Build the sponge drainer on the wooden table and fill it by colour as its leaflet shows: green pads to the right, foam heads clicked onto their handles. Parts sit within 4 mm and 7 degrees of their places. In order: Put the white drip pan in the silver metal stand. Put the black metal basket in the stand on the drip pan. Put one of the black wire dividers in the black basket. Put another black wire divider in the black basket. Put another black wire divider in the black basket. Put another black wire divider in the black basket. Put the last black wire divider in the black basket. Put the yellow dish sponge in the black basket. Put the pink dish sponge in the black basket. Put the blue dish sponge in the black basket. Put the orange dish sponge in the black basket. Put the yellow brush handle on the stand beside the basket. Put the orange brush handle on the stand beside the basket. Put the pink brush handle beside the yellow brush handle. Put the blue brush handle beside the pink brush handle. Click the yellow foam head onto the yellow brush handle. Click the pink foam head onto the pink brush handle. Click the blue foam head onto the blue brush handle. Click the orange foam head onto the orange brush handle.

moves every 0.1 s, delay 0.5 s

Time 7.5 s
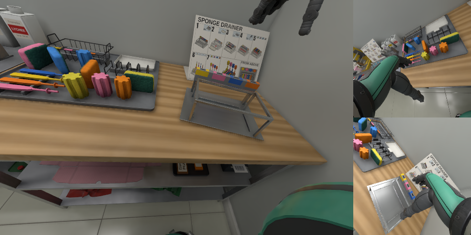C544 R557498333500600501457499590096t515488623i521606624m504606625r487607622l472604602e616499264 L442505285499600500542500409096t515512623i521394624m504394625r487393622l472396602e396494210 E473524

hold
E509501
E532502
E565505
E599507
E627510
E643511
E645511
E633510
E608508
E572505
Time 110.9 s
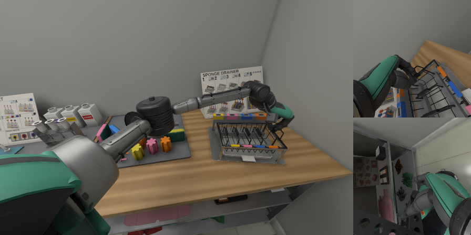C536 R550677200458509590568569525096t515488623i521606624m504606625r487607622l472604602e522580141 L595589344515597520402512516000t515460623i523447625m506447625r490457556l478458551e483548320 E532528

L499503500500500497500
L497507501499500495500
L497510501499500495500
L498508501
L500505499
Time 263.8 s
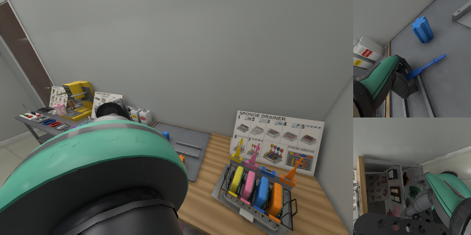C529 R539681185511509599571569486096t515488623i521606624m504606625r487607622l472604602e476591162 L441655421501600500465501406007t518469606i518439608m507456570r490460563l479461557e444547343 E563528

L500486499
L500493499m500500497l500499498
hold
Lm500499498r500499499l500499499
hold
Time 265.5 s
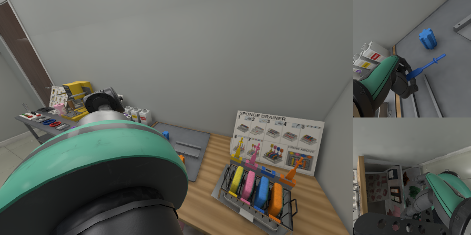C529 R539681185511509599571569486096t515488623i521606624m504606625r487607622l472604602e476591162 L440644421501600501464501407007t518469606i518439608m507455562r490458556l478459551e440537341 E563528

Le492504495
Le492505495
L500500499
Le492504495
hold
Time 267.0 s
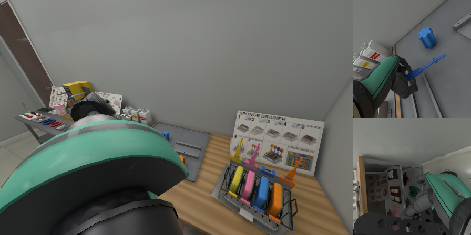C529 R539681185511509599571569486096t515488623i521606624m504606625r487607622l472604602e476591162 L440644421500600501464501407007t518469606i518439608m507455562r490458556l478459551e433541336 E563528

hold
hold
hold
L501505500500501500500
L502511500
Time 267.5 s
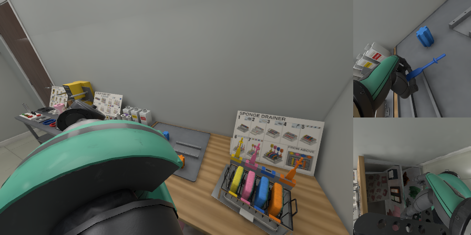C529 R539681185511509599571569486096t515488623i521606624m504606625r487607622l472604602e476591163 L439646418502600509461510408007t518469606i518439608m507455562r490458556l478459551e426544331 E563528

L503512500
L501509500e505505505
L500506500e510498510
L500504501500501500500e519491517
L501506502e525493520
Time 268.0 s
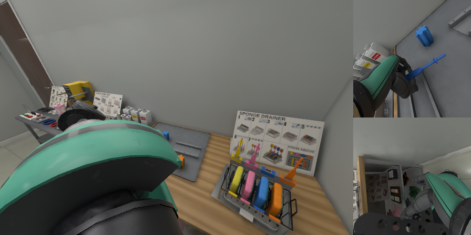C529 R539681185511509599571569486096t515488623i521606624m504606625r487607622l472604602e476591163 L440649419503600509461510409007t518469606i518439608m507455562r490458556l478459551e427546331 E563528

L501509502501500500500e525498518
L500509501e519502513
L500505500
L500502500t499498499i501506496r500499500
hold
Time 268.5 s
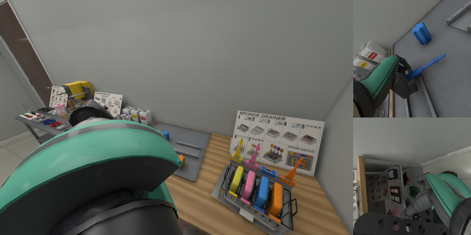C529 R539681185511509599571569486096t515488623i521606624m504606625r487607622l472604602e476591163 L440652419503600509460509409007t518469606i518439608m507455562r490458556l478459551e434545337 E563528

hold
Li501506497
Lt500499499i501503499
Lt500501500i500500501
Li500499500
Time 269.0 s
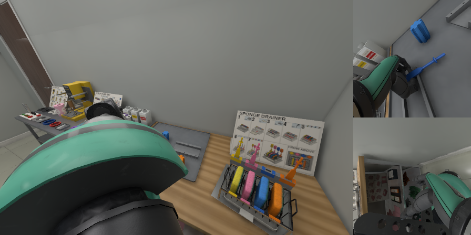C529 R539681185511509599571569486096t515488623i521606624m504606625r487607622l472604602e476591163 L440655419503599510460510409007t517469606i518439607m507455562r490457556l478459551e439546340 E563528

Lt500502500i500499499
Lt500503500i500498499
Lt500504500i500497500
Lt499506500i499494500m500501505r500500503l500501503
Lt499503500m500502507r500502506
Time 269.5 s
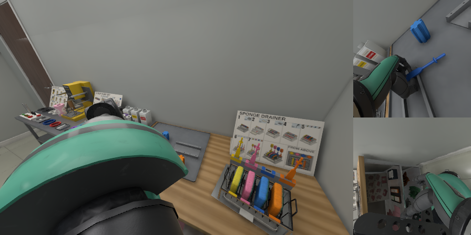C529 R539681185511509599571569486096t515488623i521606624m504606625r487607622l472604602e476591162 L440655419503599510460510409008t517470606i518437608m507455562r490457556l478459551e439546340 E563528

Lm500502508r500501504l501503504
Lm500500506r500503504l501501504
L500494500m500499504r500502504l501501504
L500485500m499499503l500499503
L499477500r500500502l500500502
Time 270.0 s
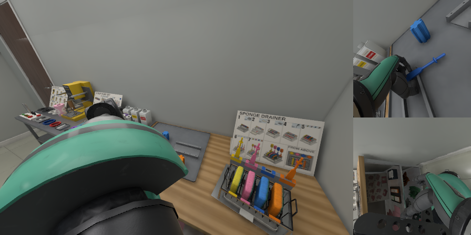C529 R539681185511509599571569486096t515488623i521606624m504606625r487607622l472604602e476591162 L440655419503599510460510409017t517476606i517432607m507457567r490458559l478459554e439546340 E563528

L499474500m500500501r500499501
L500479500r500499501
hold
L501498500
hold
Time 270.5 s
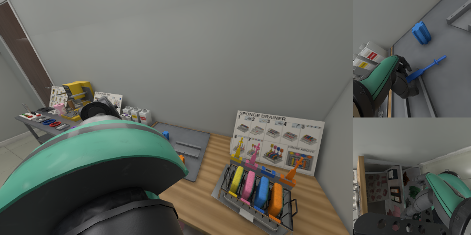C529 R539681185511509599571569486096t515488623i521606624m504606625r487607622l472604602e476591162 L440650419503599510460510409017t517476606i517431607m506456574r490461565l478461559e434543337 E563528

hold
Li500500501
Lt501503504i499496507
Lt501513514i498484515
Lt502525517i498472515
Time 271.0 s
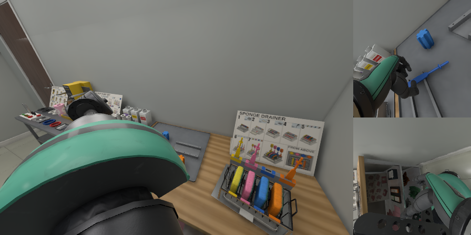C529 R539681185511509599571569486096t515488623i521606624m504606625r487607622l472604602e476591162 L440645419503599510460510409017t517476606i517431607m506457574r490460566l478461559e432539335 E563528

Lt499530511i500473508
Lt499523503
Lt497512499i500492499
Lt498505499
hold
hold
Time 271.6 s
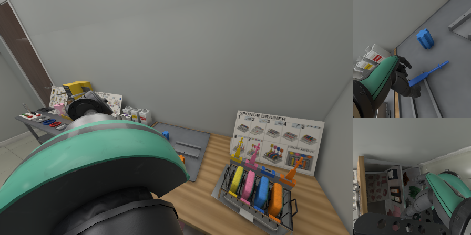C529 R539681185511509599571569486096t515488623i521606624m504606625r487607622l472604602e476591162 L440645419503599510460510409055t518500624i515402625m506457574r490460566l478461559e432539335 E563528

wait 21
L496494491t500490502i500509502
L492488481t500485502i500515502
L486482471t500485501i500516501
L486479466t500489500i500512500
L487481469t500491500i500511500
L491486477t500488500i500512500
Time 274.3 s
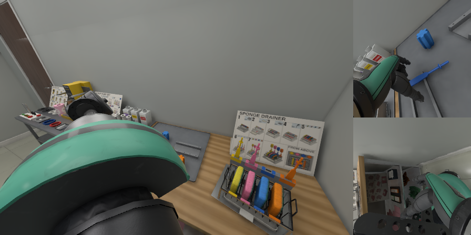C529 R539681185511509599571569486096t515488623i521606624m504606625r487607622l472604602e476591162 L440645419503599510460510409071t515512623i515394624m506457574r490460566l478461559e431538335 E563528

L496493488t500488500i500512500
Lt500490500i500512500
Lt500491500i500511500
Lt500491500i500506500
Lt500499499i500503499
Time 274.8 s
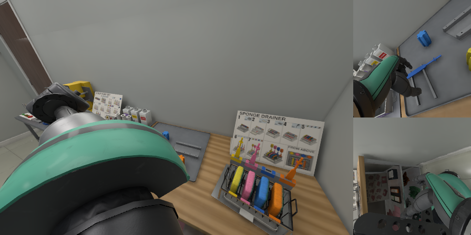C529 R539681185511509599571569486096t515488623i521606624m504606625r487607622l472604602e476591163 L434636405503599510460510409039t515492625i515417626m506457574r490460566l478461559e420528322 E563528

Lt500495498i501508498m500500498r500500498l501500499
Lt500497500i500501500m499500500r500500501l501500500 B499501499
Lt500496500i500502500r501500500 B496503496
Lt501493499i501504499m500500498r500499498l500499498 B490507491
Lt500501500i500499500m500500501r500500501l500500501 B485511486
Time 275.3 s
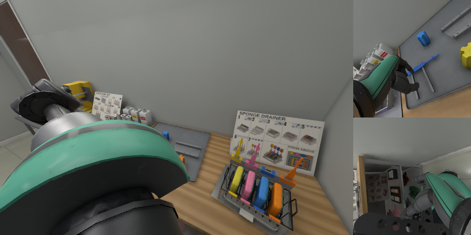C529 R539681185511509599571569486096t515488623i521606624m504606625r487607622l472604602e476591162 L433635403503599510460510409016t515476625i515433626m506457574r490460566l478461559e419527321 E563528

Lt499501501i499497501r500500501l500500501 B480515481
Lt499502501 B475519477
B471522473
L499500500 B468524470
B466526467
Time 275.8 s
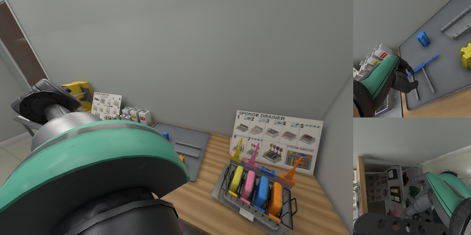C529 R539681185511509599571569486096t515488623i521606624m504606625r487607622l472604602e473591163 L432635403503599510460510409007t516470623i516438624m506457572r490459564l479460558e418527322 E563528

B463529466
B462530464
B461530464
B462529464
B463529465
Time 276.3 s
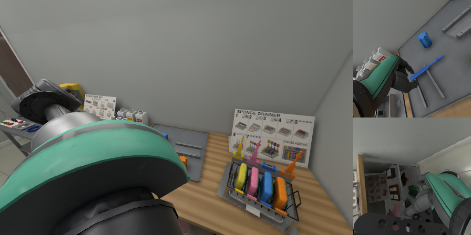C529 R539681185511509599571569486096t515488623i521606624m504606625r487607622l472604602e473591163 L433635403503599510460510409012t515472624i515434626m506457574r491460566l479461560e418527322 E563528

B465527466
B467525469
B470523472
B474520476
B478516480
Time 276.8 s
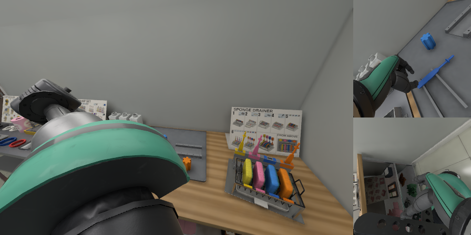C529 R539681185511509599571569486096t515488623i521606624m504606625r487607622l472604602e473591163 L433635402503599510460510409012t515472624i515434626m506457574r491460566l479461560e419527322 E563528

B483512484
B488509489
B494505494
hold
hold
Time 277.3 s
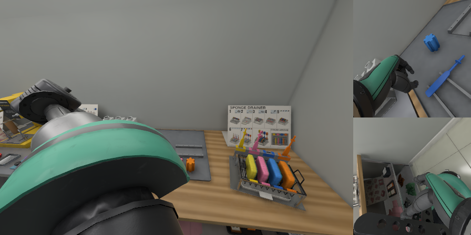C529 R540681185511509599571569486096t515488623i521606624m504606625r487607622l472604602e475591163 L433635402503599510460510409012t515472624i515434626m506457574r491460566l479461560e419527321 E563528

hold
hold
hold
hold
hold
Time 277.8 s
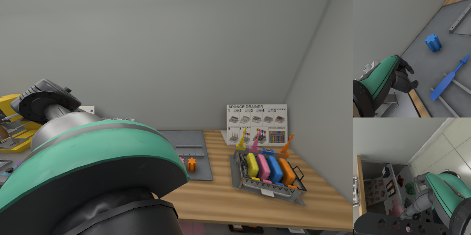C529 R539681185511509599571569486096t515488623i521606624m504606625r487607622l472604602e476591162 L433635402503599510460510409012t515472624i515434626m506457574r491460566l479461560e420527321 E563528

hold
L501491500
L500482500
L499472500
L500469500
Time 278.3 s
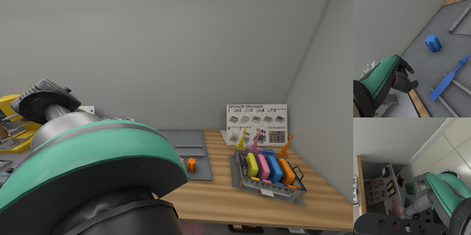C529 R539681185511509599571569486096t515488623i521606624m504606625r487607622l472604602e476591162 L433635402503599510460510409012t515472624i515434626m506457574r491460566l479461560e419527321 E563528

L501472500
L501479500
L500488500
hold
hold
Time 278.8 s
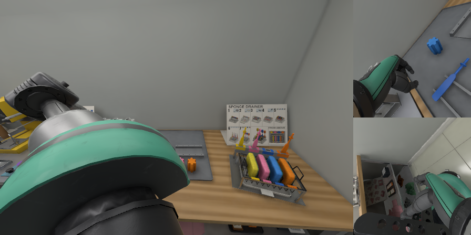C529 R539681185511509599571569486096t515488623i521606624m504606625r487607622l472604602e476591162 L433628402503599510460510409012t515472624i515434626m506457574r491460566l479461560e421519320 E563528

hold
hold
hold
L501500501500501501500
L502501502501502503500
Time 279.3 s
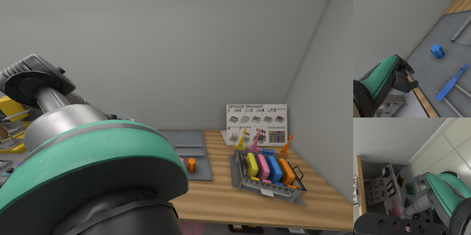C529 R539681185511509599571569486096t515488623i521606624m504606625r487607622l472604602e476591162 L433620402503599510460510409012t515472624i515434626m506457574r491460566l479461560e423514319 E563528

L503502505502503505500
L505503508502505508500
L506503511503508511500e506502509
L508504512504510514500e508503511
L510506514504512516500
L513507515504513519500
L514506517504515521500
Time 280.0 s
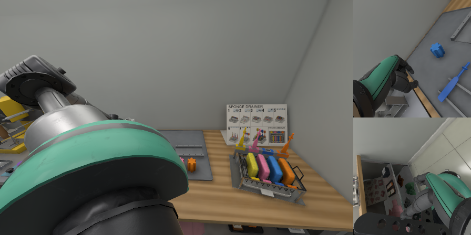C529 R539681185511509599571569486096t515488623i521606624m504606625r487607622l472604602e476591162 L433621404497599512456509411012t515472624i515434626m506457574r491460566l479461560e423515320 E563528

L516507517504517523500
L517509516503518525500e512510516
L519509515502519527500e511512515
L521510513500520528500e512513515
L522510511499522529500e513516516
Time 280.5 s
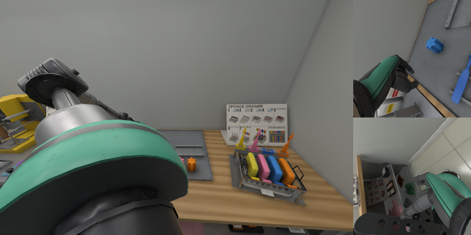C529 R539681185511509599571569486096t515488623i521606624m504606625r487607622l472604602e476591162 L438624412472593522436499423012t515472624i515434626m506457574r491460566l479461560e427517326 E563528

L521509509497522530500e513517515
L518507507495522531500e513518514
L513505505493520531500
L506503503490518531500
L497500502488516532500
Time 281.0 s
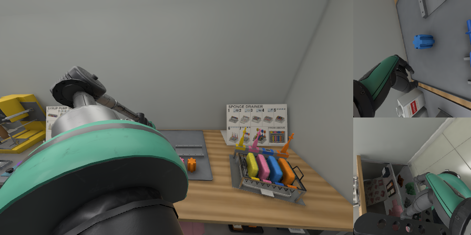C529 R539681185511509599571569486096t515488623i521606624m504606625r487607622l472604602e476591162 L446628420443573538422466448012t515472624i515434626m506457574r491460566l479461560e434523335 E563528

L491497500484514531500
L488496496480511529500
L487495492475510526500
L488497487472510523500
L490498483469510519500
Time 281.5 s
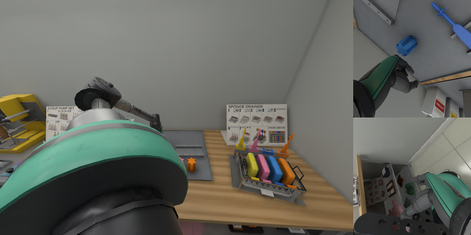C529 R539681185511509599571569486096t515488623i521606624m504606625r487607622l472604602e476591162 L450629423427543553440422481012t515472624i515434626m506457574r491460566l479461560e441532341 E563528

L493499479466510515500
L495500477465510511500
L498501476464509507500
L500502475464509504500
L502502475465508500500
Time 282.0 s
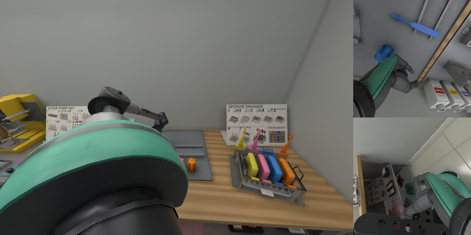C529 R539681185511509599571569486096t515488623i521606624m504606625r487607622l472604602e476591162 L444628418421533552479406528012t515472624i515434626m506457574r491460566l479461560e445540344 E563528

L502502475467508497500
L503501476469507495500
L504501477472506494500e503514500
L505501480475505493500
L503501481477504492500
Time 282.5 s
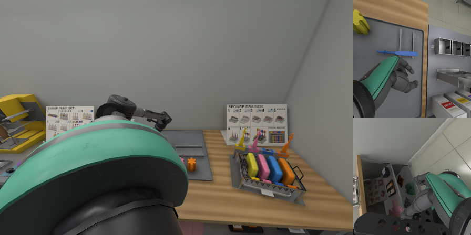C529 R539681185511509599571569486096t515488623i521606624m504606625r487607622l472604602e476591162 L443629405425554539498439580012t515472624i515434626m506457574r491460566l479461560e449546345 E563528

L505499485481503492500
L504499488485503494500
L503499491489502495500
L502499494493501497500
L501500497
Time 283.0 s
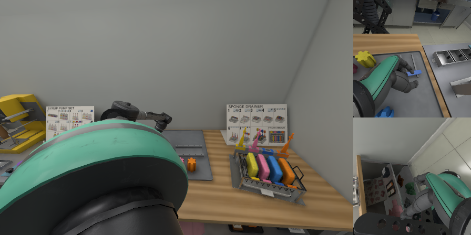C529 R539681185511509599571569486096t515488623i521606624m504606625r487607622l472604602e476591162 L445630393436575516504483598012t515472624i515434626m506457574r491460566l479461560e450551345 E563528

L500500499499500500500
hold
hold
hold
L500513498500500499500
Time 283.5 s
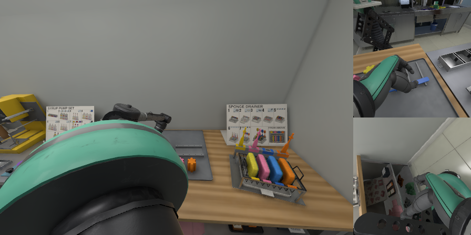C529 R539681185511509599571569486096t515488623i521606624m504606625r487607622l472604602e476591162 L447630388443582504506500600012t515472624i515434626m506457574r491460566l479461560e451553345 E563528

L500527496
L500534496
L501530499
L501519500
hold
L500500500500500500500
